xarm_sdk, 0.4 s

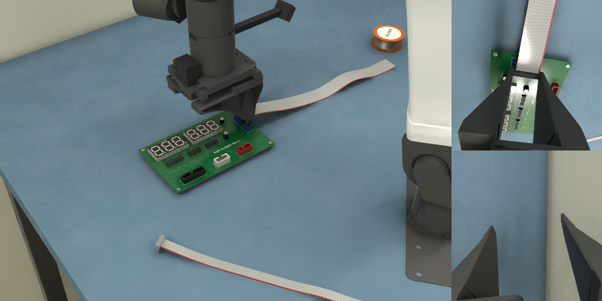R 276 -257 168, 56 26 -79, 79 -45 42, 75. L 326 185 39, -4 1 -100, -74 67 4, 29. Camera 201 854 584, 16 -72 -68, -98 -22 0
right.set_servo_cartesian([276.5, -256.8, 168.4, 152.1, -27.1, 73.6])
right.set_gripper_position(850)
left.set_servo_cartesian([325.7, 184.6, 39.3, 177.7, -1.1, -131.9])
left.set_gripper_position(329)

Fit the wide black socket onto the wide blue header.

right.set_servo_cartesian([276.5, -256.8, 168.5, 152.1, -27.1, 73.6])
left.set_servo_cartesian([328.8, 183.7, 38.2, 178.4, -0.8, -131.9])
left.set_gripper_position(215)
